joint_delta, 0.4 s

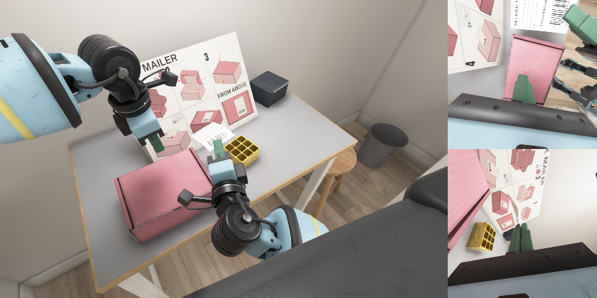R joints 36 23 -54 125 -55 -79 -34, 490 -144 970, 98 -21 -5, 8 17 98, 0. L joints 114 12 -93 80 -85 80 -14, 527 -11 986, 2 -14 -99, -99 -14 0, 0. Torso joints 451. Base. Camera 160 -28 1363, 61 -24 -76, -37 -93 0

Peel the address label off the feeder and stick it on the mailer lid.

R478347407377327437599499 L499499500499500499500500 B500500500
